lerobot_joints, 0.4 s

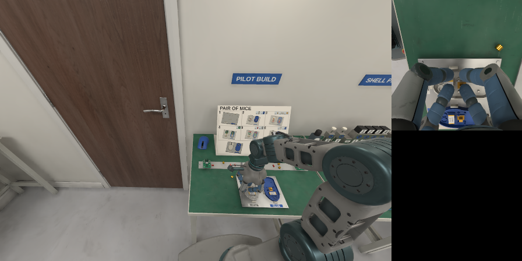R joints 81 -86 2 135 0 44 60, 352 -142 56, 0 0 -100, 57 -82 0, 20, tips 0 -20 158, 19 0 158, 0 20 158, -19 0 158. Torso joints 526. Base. Camera 24 150 708, 76 -11 -64, -15 -99 0
{"j1.pos": 81.4, "j2.pos": -86.4, "j3.pos": 1.6, "j4.pos": 134.5, "j5.pos": 0.2, "j6.pos": 43.8, "j7.pos": 60.0, "grip.pos": 13, "thumb_x.pos": 0.0, "thumb_y.pos": -19.8, "thumb_z.pos": 157.5, "index_x.pos": 18.9, "index_y.pos": 0.0, "index_z.pos": 157.9, "middle_x.pos": 0.0, "middle_y.pos": 19.7, "middle_z.pos": 157.6, "ring_x.pos": -19.1, "ring_y.pos": 0.0, "ring_z.pos": 157.7, "t1.pos": 525.9, "forward.pos": 0.0, "left.pos": 0.0, "turn_left.pos": 0.0}

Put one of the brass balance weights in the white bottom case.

{"j1.pos": 81.4, "j2.pos": -86.4, "j3.pos": 1.6, "j4.pos": 134.5, "j5.pos": 0.2, "j6.pos": 43.8, "j7.pos": 60.0, "grip.pos": 21, "thumb_x.pos": 0.0, "thumb_y.pos": -27.0, "thumb_z.pos": 157.8, "index_x.pos": 26.8, "index_y.pos": 0.0, "index_z.pos": 158.1, "middle_x.pos": 0.0, "middle_y.pos": 26.2, "middle_z.pos": 157.7, "ring_x.pos": -27.3, "ring_y.pos": 0.0, "ring_z.pos": 157.1, "t1.pos": 525.9, "forward.pos": 0.1, "left.pos": 0.0, "turn_left.pos": 0.0}
